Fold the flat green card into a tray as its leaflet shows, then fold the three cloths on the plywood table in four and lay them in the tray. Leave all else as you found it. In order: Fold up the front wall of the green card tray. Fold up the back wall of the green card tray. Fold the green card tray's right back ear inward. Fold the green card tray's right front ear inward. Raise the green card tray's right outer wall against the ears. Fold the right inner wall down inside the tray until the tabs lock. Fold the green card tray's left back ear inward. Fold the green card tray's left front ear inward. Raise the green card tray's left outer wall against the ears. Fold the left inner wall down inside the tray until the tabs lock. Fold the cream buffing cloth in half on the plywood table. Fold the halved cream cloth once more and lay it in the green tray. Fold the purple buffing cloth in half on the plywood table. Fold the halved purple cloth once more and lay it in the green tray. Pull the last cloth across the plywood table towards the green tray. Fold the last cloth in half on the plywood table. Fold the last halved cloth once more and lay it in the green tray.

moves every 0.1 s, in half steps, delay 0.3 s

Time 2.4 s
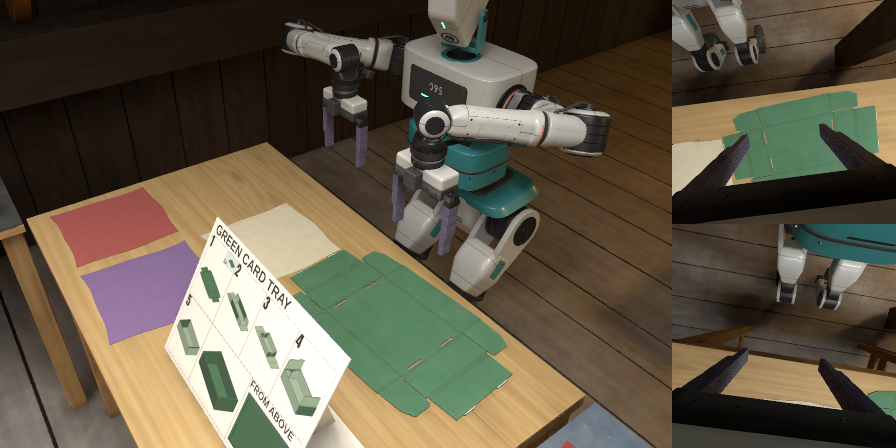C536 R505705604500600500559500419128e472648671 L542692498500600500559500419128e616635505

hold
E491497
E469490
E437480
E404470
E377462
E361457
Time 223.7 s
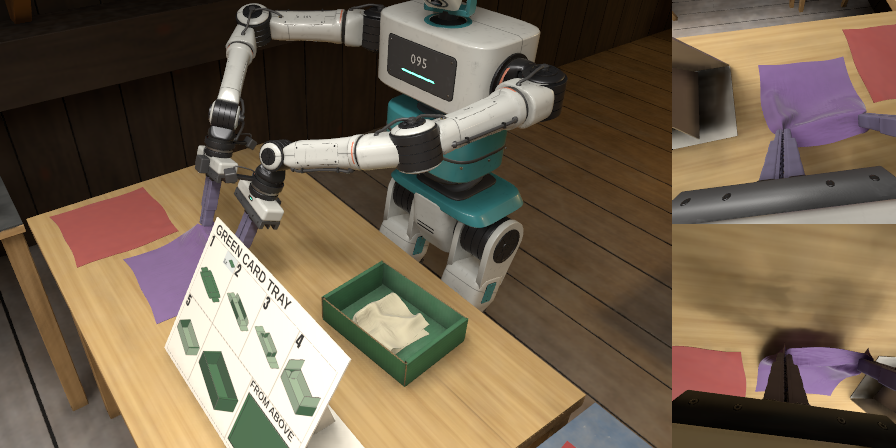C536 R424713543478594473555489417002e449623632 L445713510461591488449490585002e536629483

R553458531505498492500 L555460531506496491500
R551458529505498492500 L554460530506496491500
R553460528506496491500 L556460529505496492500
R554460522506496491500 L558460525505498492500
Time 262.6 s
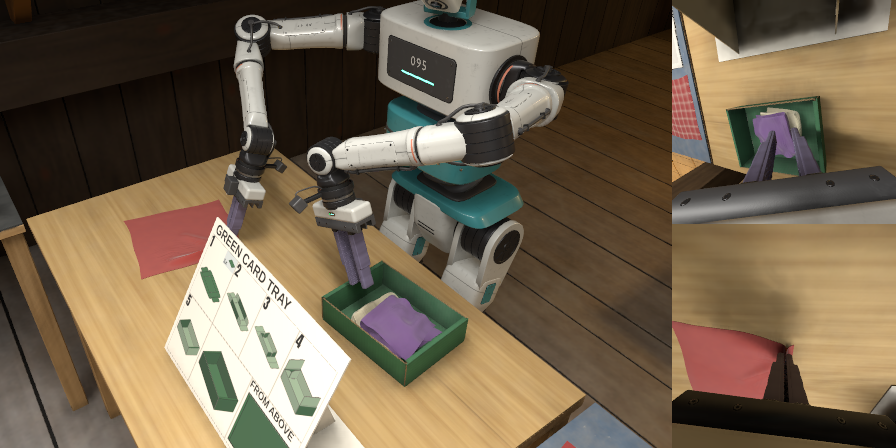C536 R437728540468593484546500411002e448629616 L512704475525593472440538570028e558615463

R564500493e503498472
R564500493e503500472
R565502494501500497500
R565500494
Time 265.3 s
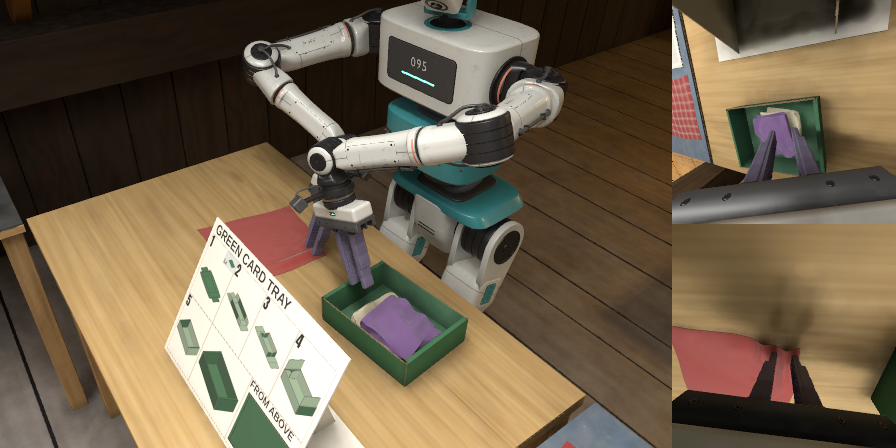C536 R485730532470594483548500412039e456636591 L512704475525593472440538570028e558615463

hold
R500498500 L499500498500500500512
R498488501
R495480503 L500500500
R494474509
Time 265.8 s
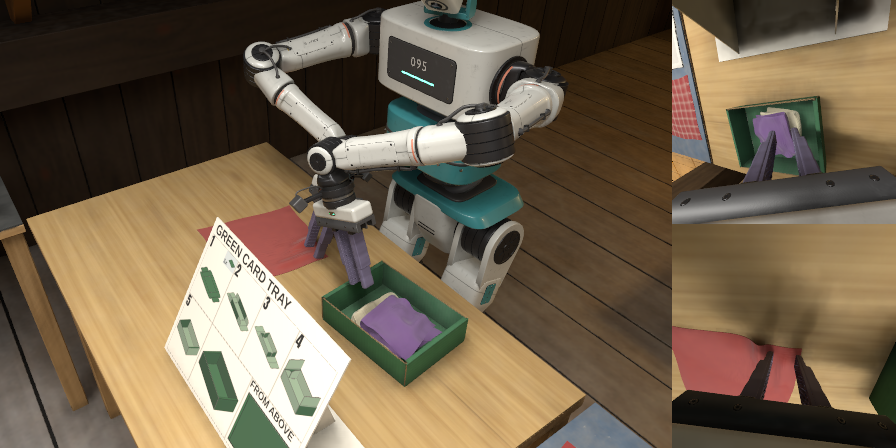C536 R485730532470594484548500412039e456636590 L512704475525593472440538570028e558615463

R490472521
R484472531 L499502503
R481480541 L494502513502502503500
R481492548 L488500529504506510500
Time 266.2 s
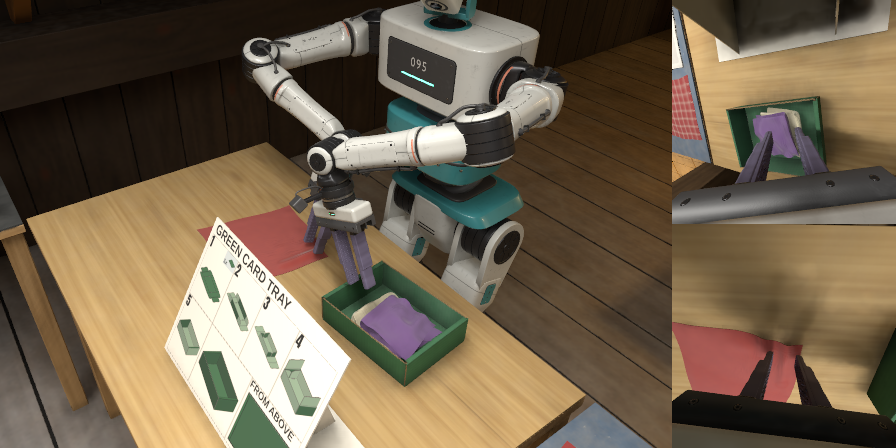C536 R484725534470594484548500412039e454632594 L512704475525593472440538570040e558615463

R481496548 L481500548506508517500
R482496549501498502500 L473500562509510522500e503492498
R479496549 L471502566509512522500e500492500
R479498549 L472504568508512523500
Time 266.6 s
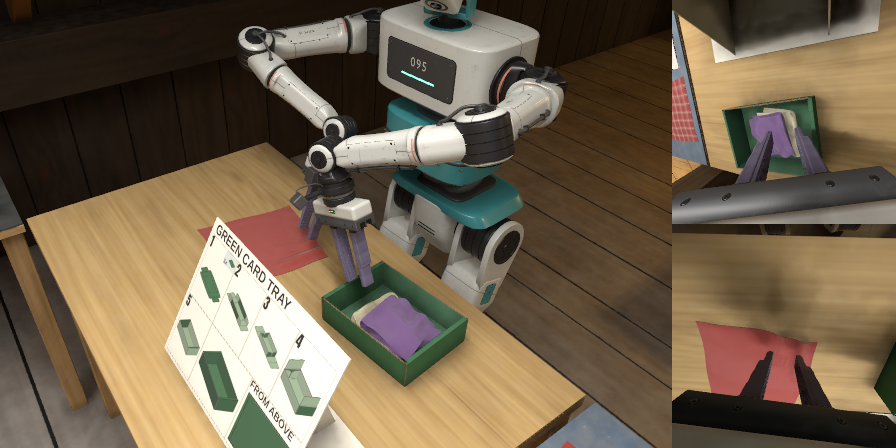C536 R480721543470594483548500412039e450629604 L510704479519594473440533573040e558615463

R479498549 L475510568507510522500
R479496549 L475516565505508518500
R479498549 L477520564503508517500
R479502549 L477520564503508517500
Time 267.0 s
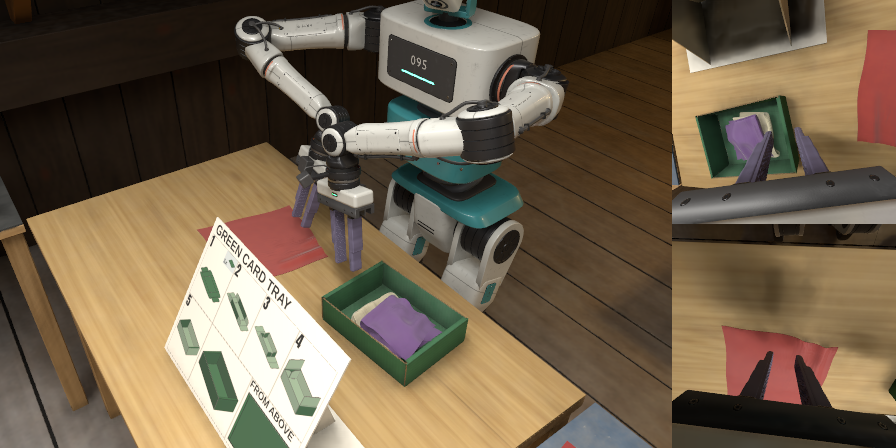C536 R476721554470594483549500413039e448627617 L504705494500597478442518579040e557615463

R479506549 L477518564502508518500
R478510547 L477518562502508518500
R477512545 L477520562503508517500e472516523
R477514543e519516571 L475522561503508517500e471516525
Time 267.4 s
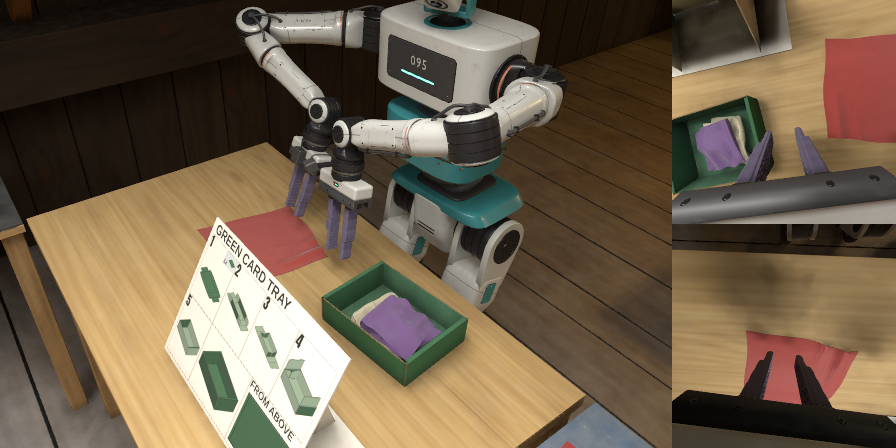C536 R471720564470594483549500413039e449626631 L498709508486597480445509583040e551618467

R484520527 L474526559501506513500
R489524509 L473534555500504507500
R494516499 L472540546
R499504498500498500500 L472540539498502501500
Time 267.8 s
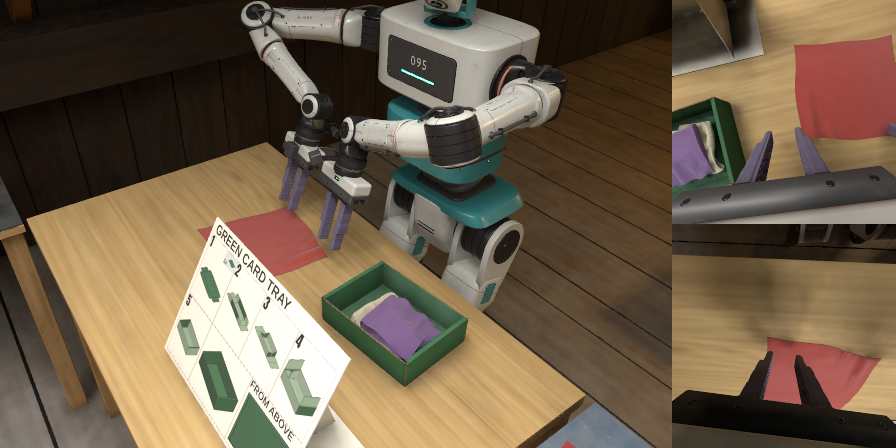C536 R467723574470594483548500413039e451629644 L493714522473595483449501586040e544622473

L479538527
L487532513
L494518502
hold
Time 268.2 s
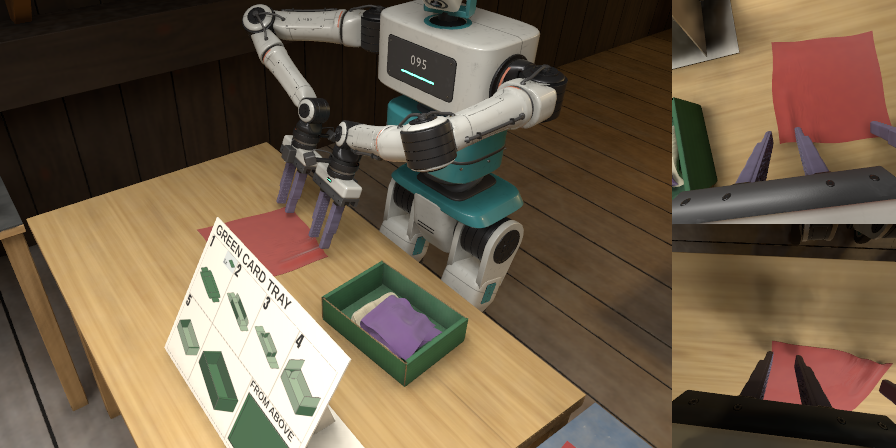C536 R466726574470594483549500413039e451630644 L487722531471594482451501587040e537630482

hold
hold
R500508500 L497506499
R501514502 L497514499
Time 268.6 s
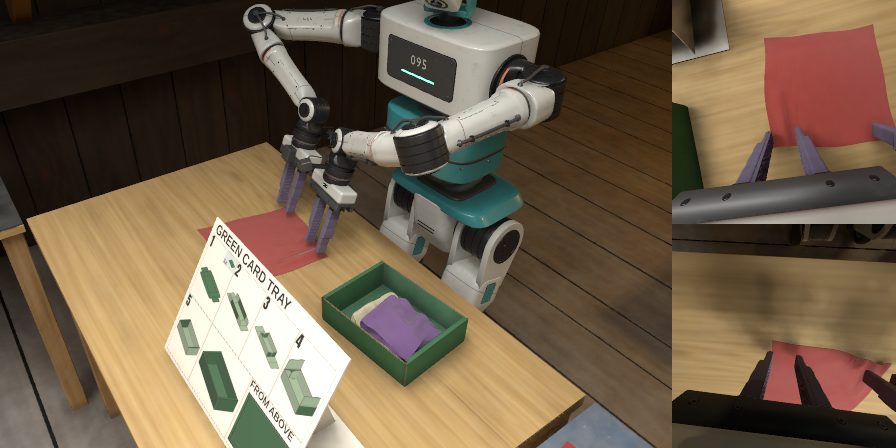C536 R466726574470594483549500413039e451630644 L486726532471594482451501587040e536631483

R501516502 L499516498
R500516500e501516502 L500516500
R500514500e502520503 L500514500e499502503
R500510500e503518505 L500510500
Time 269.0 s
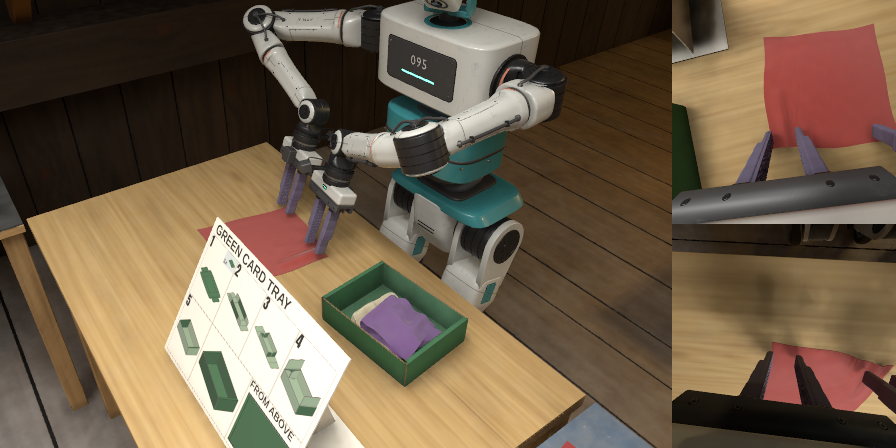C536 R466728574470594483549500413039e451631643 L485727532471594482451501587040e536633483

R500508500 L500506500
hold
hold
R500508500502500499495 L500506500500500500495
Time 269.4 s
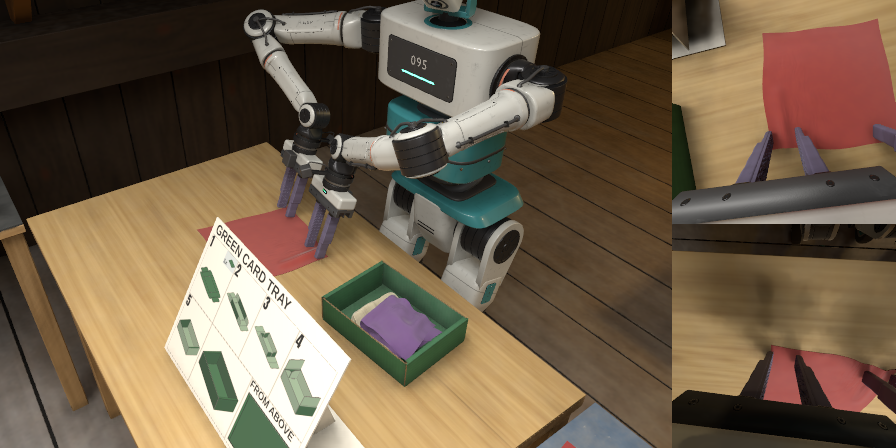C536 R466730574470594483549500413039e451634644 L486729532470594482451501587040e536633483

R502506499 L499506503
R502506496500500500495 L498506504500500500495
R504506495499500498504 L497506507502500499504
R503506493499500498504 L497506507502500499504
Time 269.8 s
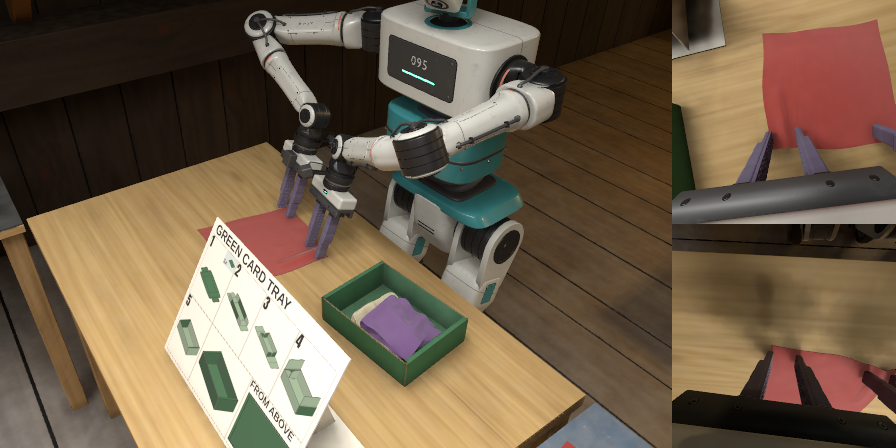C536 R466730574470594483549500413039e451634644 L485729532470594483451500587039e536633483

R505506492498500497504 L495506508503500501504
R505506492495500496504 L495506508504500502504
R503506493494500494500 L495506508507500503504
R504506495492500495504 L497506507508500505504
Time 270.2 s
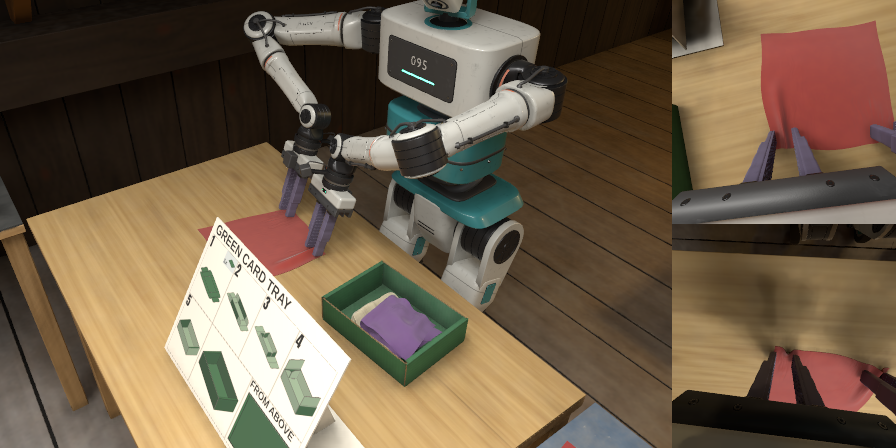C536 R466730573470594482549499413027e451634643 L485729533470594483451500587027e536634484

R504506495493500497500 L499508506509500504504
R502506496495500496504 L499508506508502502504
R502508496495500496500 L499508506506502501504
R502506499495500496504 L498508504504500502504
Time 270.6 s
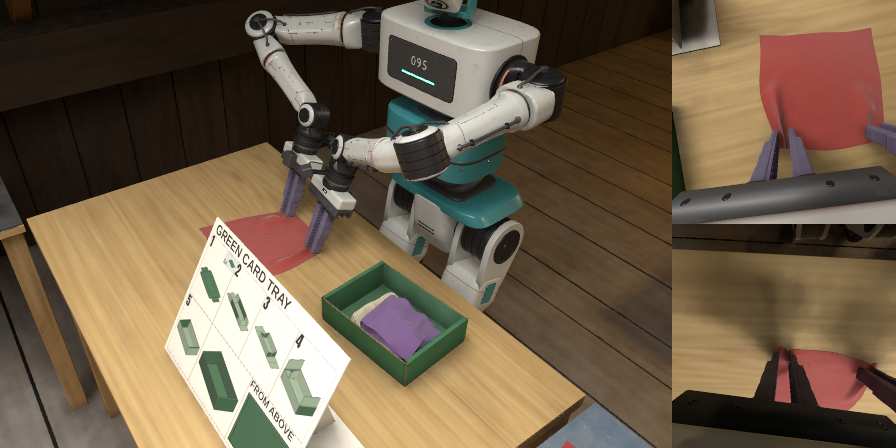C536 R467729572472594478549494413017e452634645 L484729534467594487451494587016e537634482

L499508503504500502504
R500508500499500498504 L501508502503500501504
hold
R499508503502500499504 L502508499501500497504
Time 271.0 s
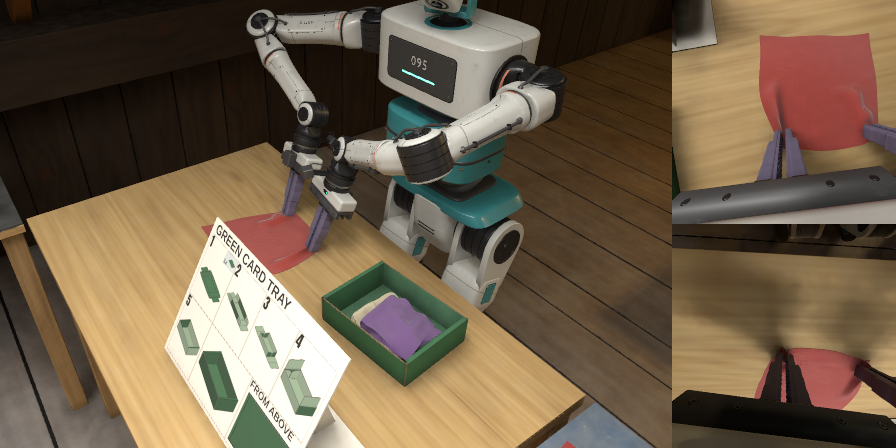C536 R467729571474593475549491413007e453634648 L484729535466593490451492587006e538635481

hold
R499508503502500499504 L502508499502500499504
hold
hold
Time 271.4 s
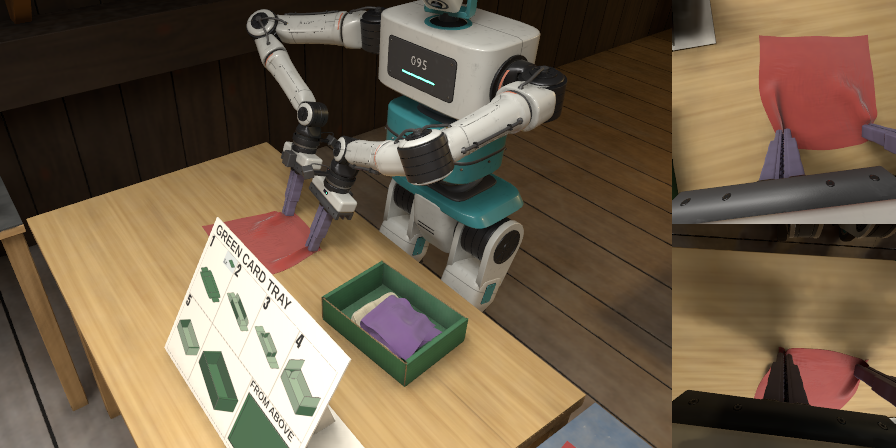C536 R467729571474593475549490413002e453634648 L484729535466593490452491587003e538635481

R500496500501504497500 L503496498501504497500
R501482497501508494500 L510482496501506497500
R507464493503506493500 L516462495503506498500
R515450490505502492500 L523448495503504498500e515460479
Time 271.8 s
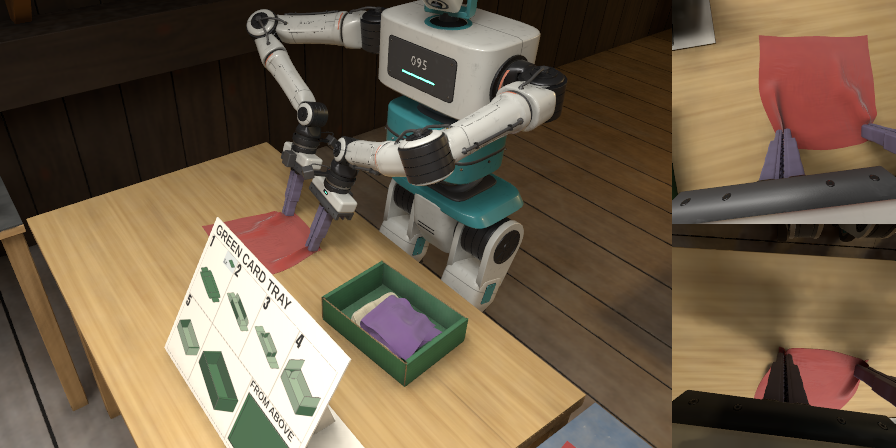C536 R467729571475594476548490413002e453634648 L484729535466594492453491588002e539635480

R519448488504496491500 L528446492504498495500e513458480
R519448488504492491500 L531448492503494493500
R521448489504492491500 L531450492503494493500
R523448488505492492500 L530448491503494493500
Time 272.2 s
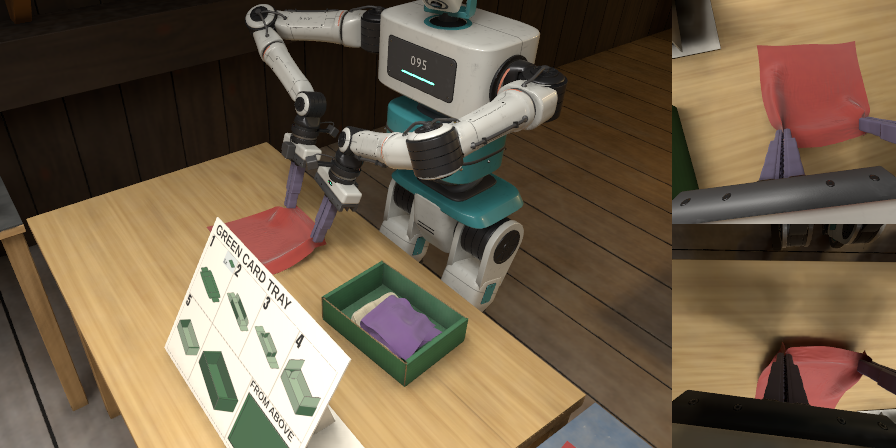C536 R470719569480596478546489412002e452629647 L488719534467594495454489588002e542627475

R524450485505492492500 L532448491505494492500
R523450483505492492500 L534450490505494492500
R524450485506492491500 L531452490505494492500
R524450485506492491500e496464479 L531450490503492493500
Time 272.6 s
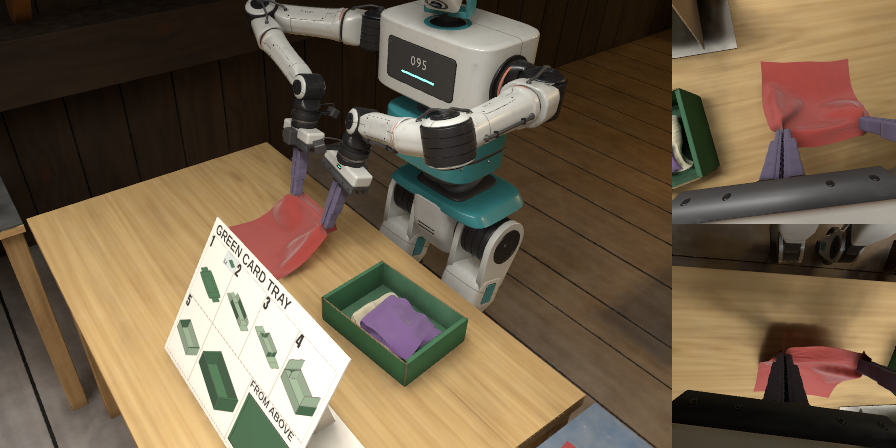C536 R475708566488597480551489415002e451623645 L495707532472596496450489586002e547620471

R524450485504492491500 L531450490503492493500e527466483
R522450486504492491500 L532450491505494492500e528466485
R519448488505492492500 L529448493506496494500
R518446491504492495500 L523446495504496495500
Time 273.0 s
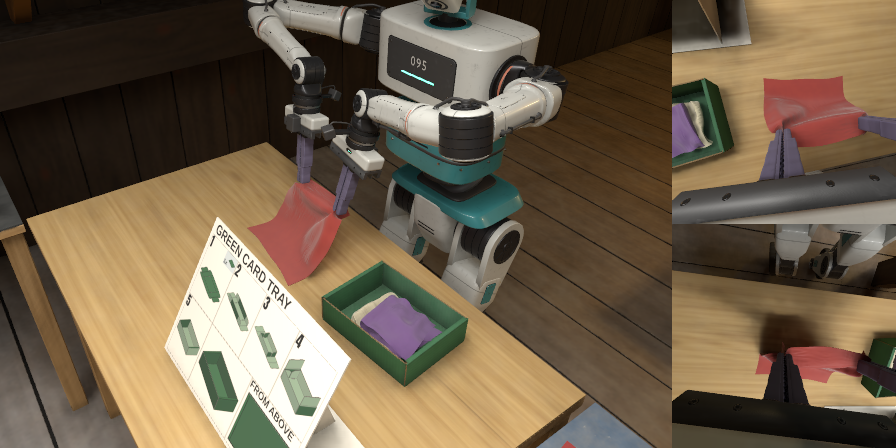C536 R480697563495598483555488417002e451616641 L502696530476597498445489582002e553614467

R515444493504494495500 L521444499503496493500
R512444497504496495500 L517442501503496493500
R508442502504498495500 L511442502505498492500
R505444504506498494500 L505444504505500492500
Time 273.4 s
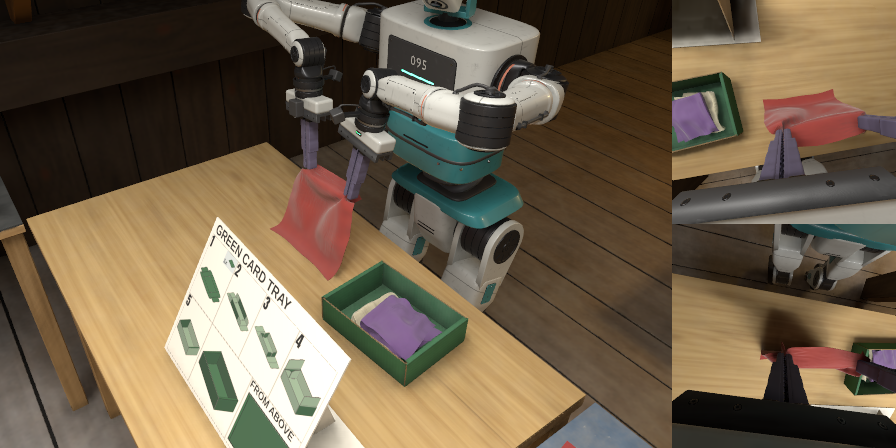C536 R484685560501599486559488420002e451611638 L508684529480598501441488580002e558607464

R500456507504500495500 L499456506504502495500
R498468508502502496500 L497468507502504496500
R499482506 L498484504
R498496501502500499500 L498496501
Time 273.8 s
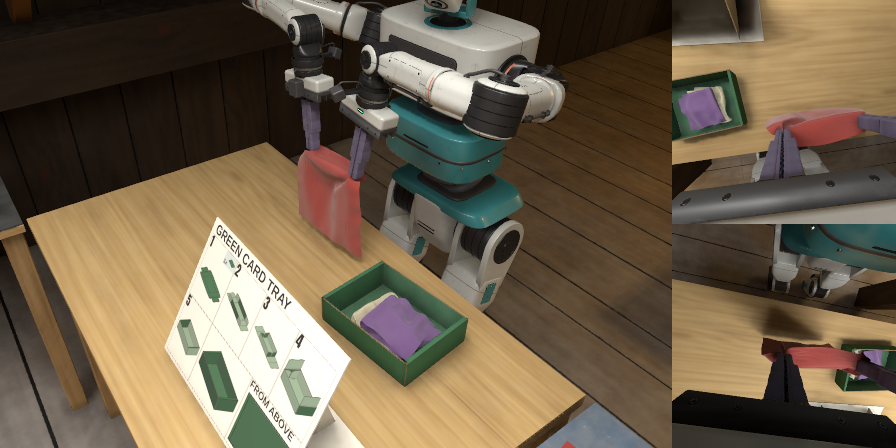C536 R486673561505599489559488420002e452606638 L509672530485599504441488580002e561603465

hold
hold
L500500500
hold
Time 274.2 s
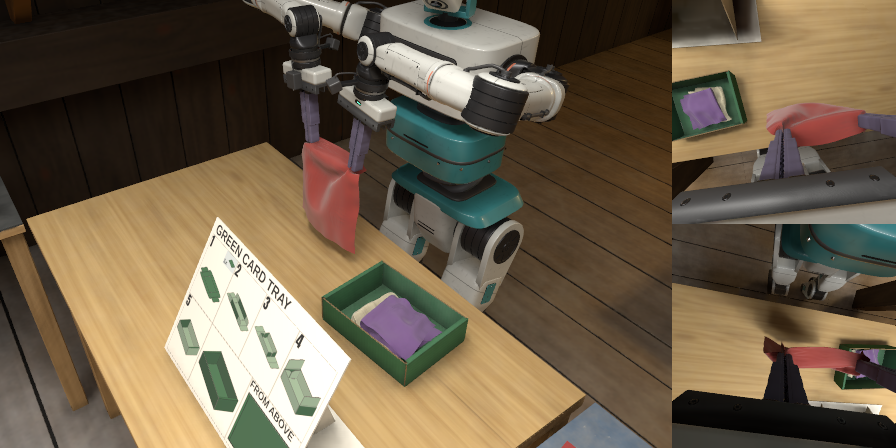C536 R485671562506599489559488420002e453606638 L509670530486599504441488580002e560602465

hold
hold
hold
hold
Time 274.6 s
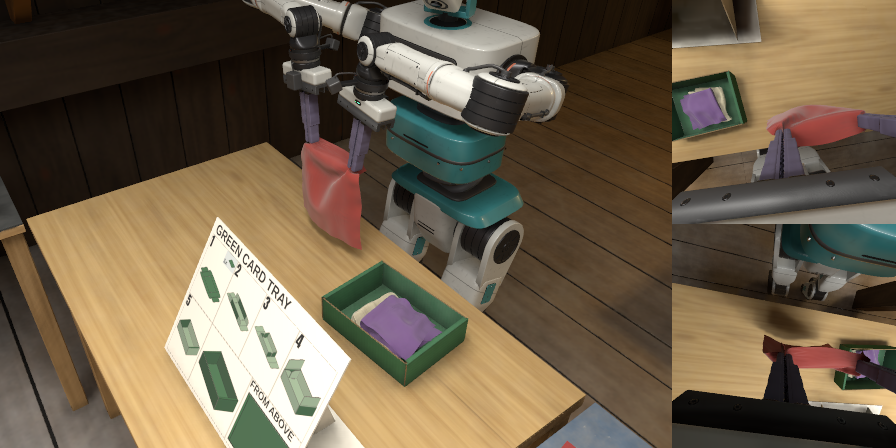C536 R485671562506599489559488420002e453606638 L509670530486599504441488580002e560602465

hold
hold
hold
hold
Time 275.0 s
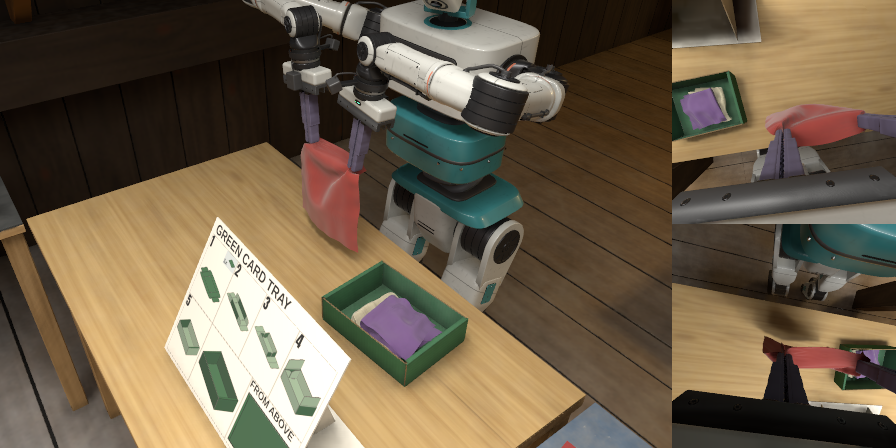C536 R485671562506599489559488420002e453606638 L509670530486599504441488580002e560602465

hold
hold
hold
hold
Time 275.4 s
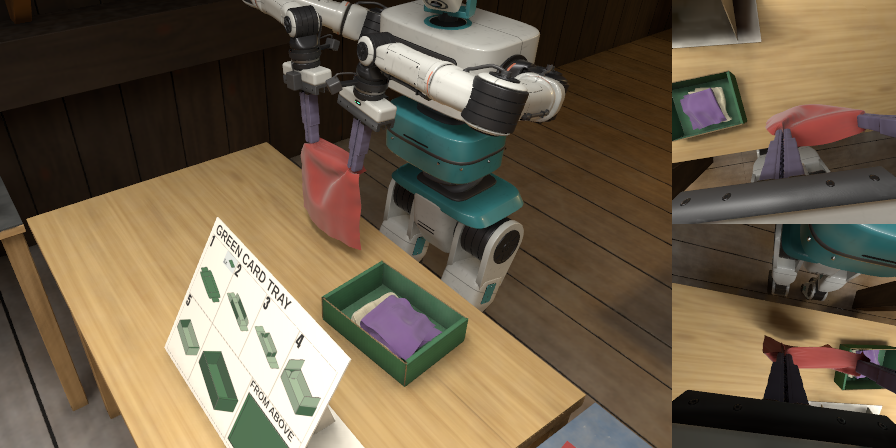C536 R485671562506599489559488420002e453606638 L509670530486599504441488580002e560602465

hold
hold
hold
hold
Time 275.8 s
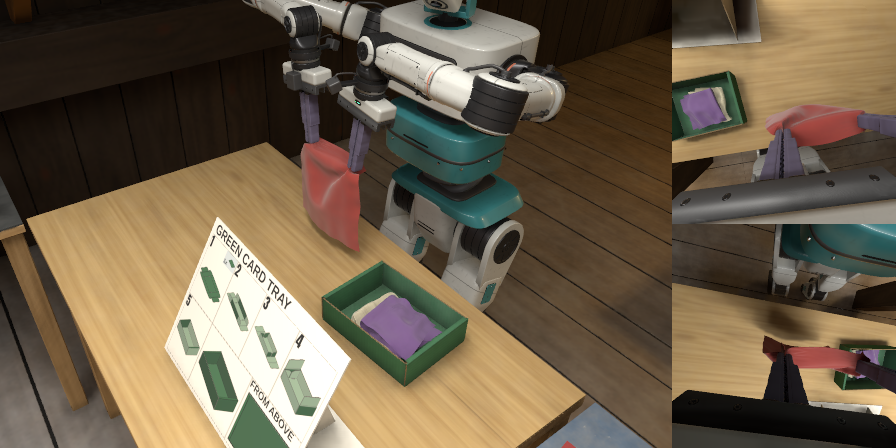C536 R485671562506599489559488420002e453606638 L509670530486599504441488580002e560602465

hold
hold
hold
hold
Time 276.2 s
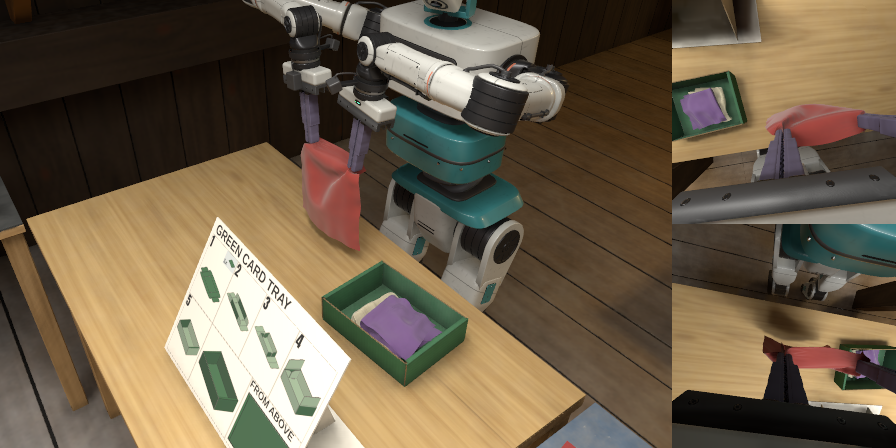C536 R485671562506599489559488420002e453606638 L509670530486599504441488580002e560602465

hold
R494510499 L494512499
R488524496502500499500 L488524496502500499500
R477534491502500496500e497512495 L479534490502500496500
R470540486502498496500 L472540485502500496500
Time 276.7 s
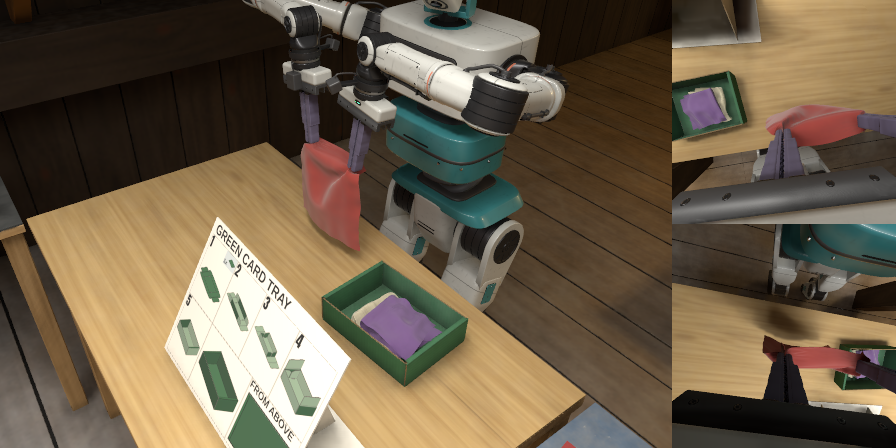C536 R485672562506599489559488420002e452606638 L508671530486599504441488580002e560603465

R466540479502498496500 L466540479502500496500
R463536476503500498500 L465536475502500496500
R462534474503500498500 L464534473502500496500e491518501
R462534474502500496500 L463534471503500498500
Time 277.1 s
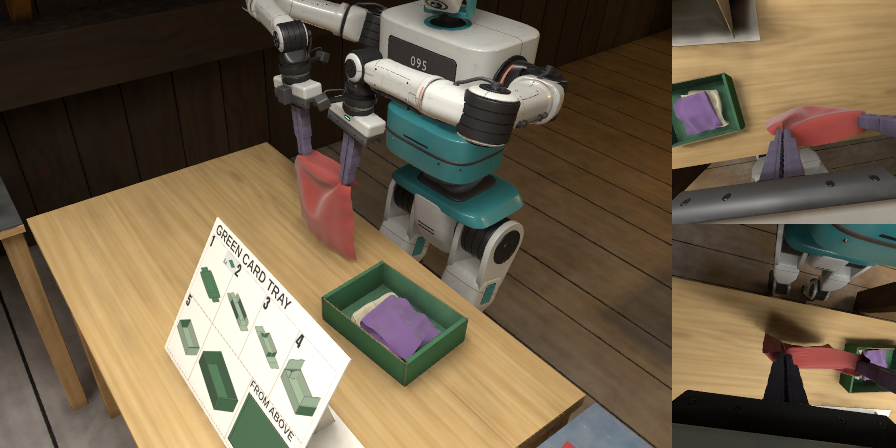C536 R479680559509599492559488420002e451610636 L503679527489599506441489580002e557609465

R462536474 L461534472503502498500
R462536474 L464536473
R462536474500498500500 L464536473
R462536474 L464536473500500500500
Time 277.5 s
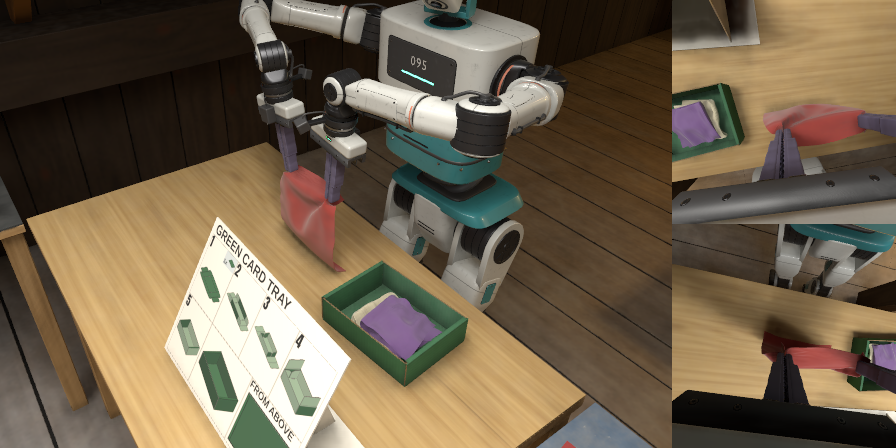C536 R471688553512599494558488420002e450614631 L494687521492599509441488580002e555614465

R463536471500500500500 L463536471
R464536473e498510471 L464536473
R462538474 L464536473
R465536475 L467536474
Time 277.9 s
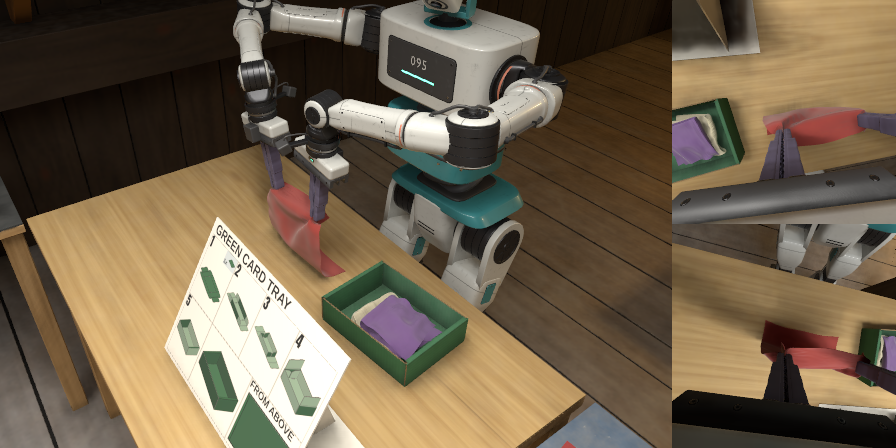C536 R463696547513599494559487420002e449618625 L486695515493599510441488580002e553619466

R471530480 L472530478
R479520485501500502500 L479522485
R489510493 L490510492
hold
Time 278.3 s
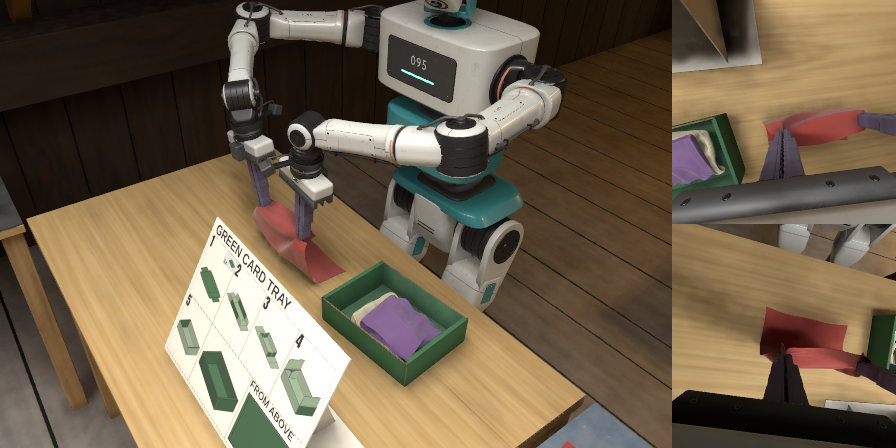C536 R456703541513599494559487420002e448622619 L479703510493599510441488580002e549624468

hold
L500498500499500498500
R500500500
L500500500
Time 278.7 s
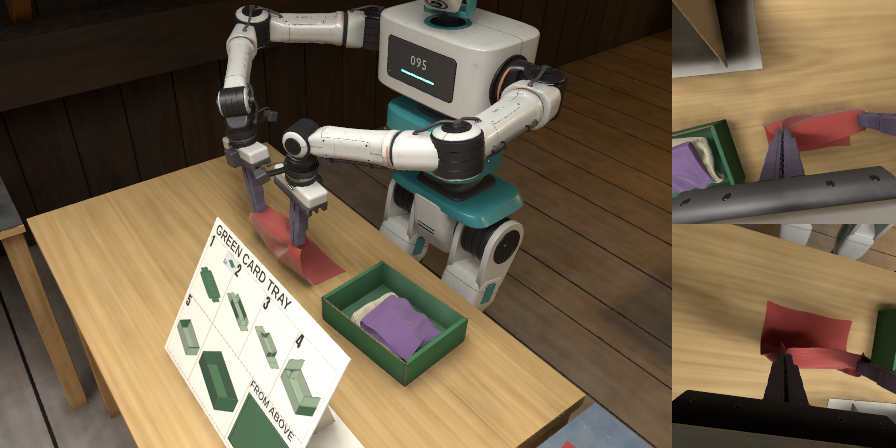C536 R454705541513599495559488420002e448622618 L478704509492599509441488580002e549625469

hold
R502506506498502504500 L500506504498500504500
R506512513494506509500 L503512508494502509500
R510518520491508513500 L506518513491504513500
